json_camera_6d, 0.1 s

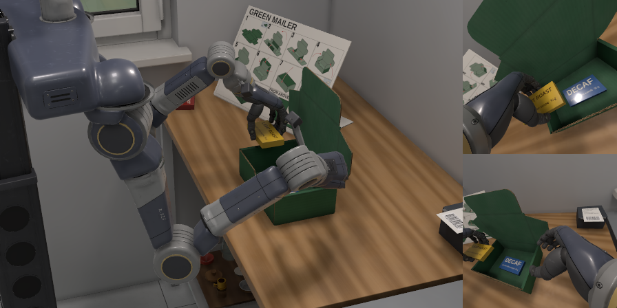R 181 36 1550, -24 21 95, 95 -17 27, 51, tips 15 14 124, 21 80 125, 4 80 125, -12 81 122, -27 83 109. L 89 -52 1783, 0 87 50, -95 16 -28, 52, tips 14 -12 124, 21 -79 125, 4 -80 125, -13 -80 122, -28 -75 109. Base. Camera 1769, 0 -87 -50
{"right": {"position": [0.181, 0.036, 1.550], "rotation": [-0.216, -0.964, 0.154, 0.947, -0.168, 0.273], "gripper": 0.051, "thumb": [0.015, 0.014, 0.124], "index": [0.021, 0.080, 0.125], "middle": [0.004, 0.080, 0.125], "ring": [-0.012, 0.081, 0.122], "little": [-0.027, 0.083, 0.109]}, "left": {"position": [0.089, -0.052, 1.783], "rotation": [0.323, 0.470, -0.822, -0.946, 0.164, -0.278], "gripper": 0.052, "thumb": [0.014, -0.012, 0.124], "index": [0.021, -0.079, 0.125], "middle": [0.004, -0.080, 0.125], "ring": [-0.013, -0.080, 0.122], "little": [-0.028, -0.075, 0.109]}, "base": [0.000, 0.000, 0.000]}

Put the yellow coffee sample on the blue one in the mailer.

{"right": {"position": [0.197, 0.046, 1.528], "rotation": [-0.191, -0.978, 0.083, 0.947, -0.161, 0.277], "gripper": 0.052, "thumb": [0.015, 0.014, 0.124], "index": [0.021, 0.079, 0.125], "middle": [0.004, 0.080, 0.125], "ring": [-0.012, 0.080, 0.122], "little": [-0.027, 0.083, 0.109]}, "left": {"position": [0.112, -0.027, 1.742], "rotation": [0.322, 0.467, -0.824, -0.947, 0.165, -0.276], "gripper": 0.037, "thumb": [0.015, -0.039, 0.119], "index": [0.021, -0.064, 0.123], "middle": [0.004, -0.072, 0.123], "ring": [-0.012, -0.076, 0.121], "little": [-0.028, -0.075, 0.109]}, "base": [0.000, 0.000, 0.000]}
